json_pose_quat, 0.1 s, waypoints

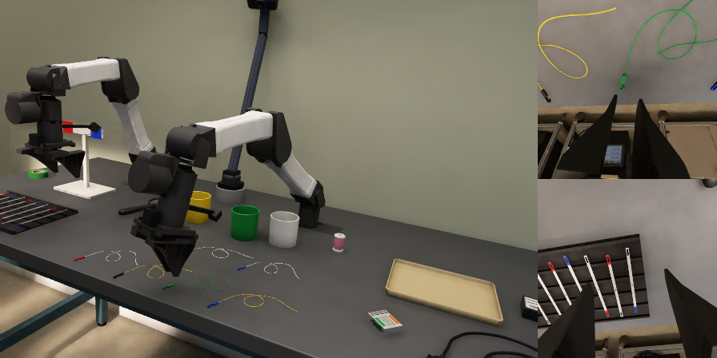R 396 -296 922, -1 -1 -100, -4 100 -1, 75. L 560 182 842, 27 -9 -96, 32 95 0, 22. Camera 1143 604 1229, -89 -37 -26, -40 91 9
{"right": {"position": [0.396, -0.296, 0.922], "rotation": [0.006, 0.019, -1.000, 0.006], "gripper": 0.075}, "left": {"position": [0.560, 0.182, 0.842], "rotation": [0.145, 0.158, 0.976, -0.025], "gripper": 0.022}}

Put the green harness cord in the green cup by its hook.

{"left": {"position": [0.559, 0.177, 0.816], "rotation": [0.139, 0.167, 0.976, -0.024]}}
